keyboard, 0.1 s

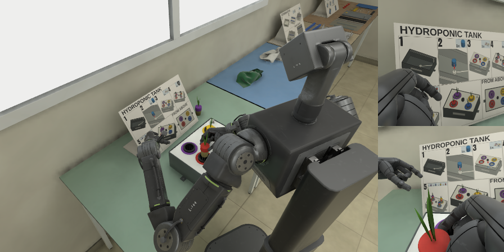R 74 763 702, -56 65 -51, -67 0 74, 23, tips 13 14 104, 12 61 105, 5 38 53, -9 36 47, -18 35 43. L -116 746 729, 51 64 57, 74 0 -67, 41, tips 13 -2 105, 12 -76 106, 5 -36 62, -8 -34 55, -18 -33 50. Base. Camera 947, 0 68 73, 100 0 0

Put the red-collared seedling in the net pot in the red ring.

R> f6 s1 x15
